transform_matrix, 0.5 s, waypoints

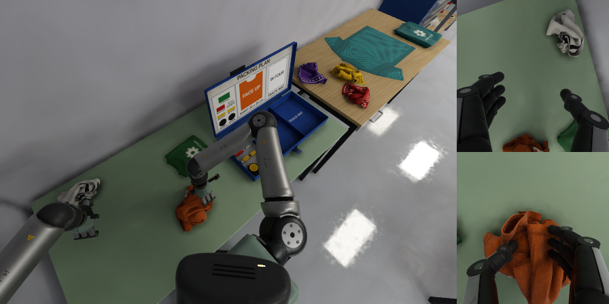R 436 -190 58, -1 0 -100, -100 5 1, 48, tips 0 -33 145, 23 32 147, 0 32 147, -23 32 147. L 591 227 227, 35 8 -93, 81 -52 25, 92, tips 0 55 145, 23 -54 147, 0 -54 147, -23 -54 147. Base. Camera 107 -30 1053, 38 -36 -85, -66 -75 3
right matrix: -0.045 -0.999 -0.012 0.436 -0.999 0.045 -0.004 -0.190 0.004 0.012 -1.000 0.058; gripper: 0.048; thumb: 0.000 -0.033 0.145; index: 0.023 0.032 0.147; middle: 0.000 0.032 0.147; ring: -0.023 0.032 0.147
left matrix: 0.467 0.813 0.347 0.591 0.848 -0.523 0.084 0.227 0.250 0.255 -0.934 0.227; gripper: 0.092; thumb: 0.000 0.055 0.145; index: 0.023 -0.054 0.147; middle: 0.000 -0.054 0.147; ring: -0.023 -0.054 0.147
base: 0.000 0.000 0.000

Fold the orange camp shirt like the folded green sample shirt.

right matrix: -0.045 -0.999 -0.012 0.436 -0.999 0.045 -0.005 -0.190 0.005 0.011 -1.000 0.048
left matrix: 0.459 0.815 0.353 0.591 0.853 -0.515 0.080 0.226 0.247 0.265 -0.932 0.227; thumb: 0.000 0.056 0.145
base: 0.000 0.001 0.000
